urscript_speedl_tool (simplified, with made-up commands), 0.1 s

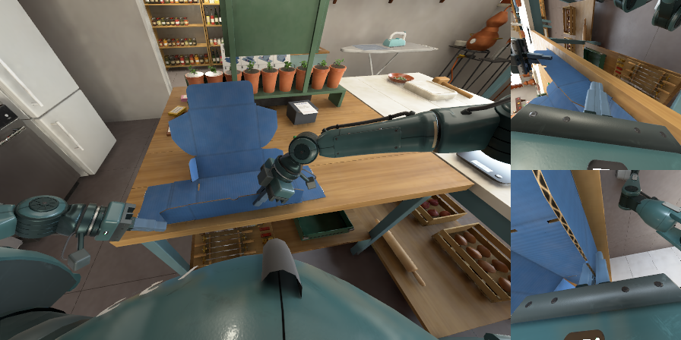R 5 417 281, -50 86 -9, 18 1 -98, 3. L -247 424 206, 74 64 21, -65 76 -3, 0. Base. Head 6 46. Camera 471, 0 72 70, 100 0 0

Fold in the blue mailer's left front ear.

right: speedl(in_tool([0.000, 0.000, 0.000, 0.00, 0.00, 0.00]), a=5)
right: rq_move(254)
left: speedl(in_tool([-0.131, 0.018, 0.008, -0.16, 0.17, -0.28]), a=5)
left: rq_move(254)
set_base([0.000, 0.000, 0.00])
set_head([0.00, 0.00])
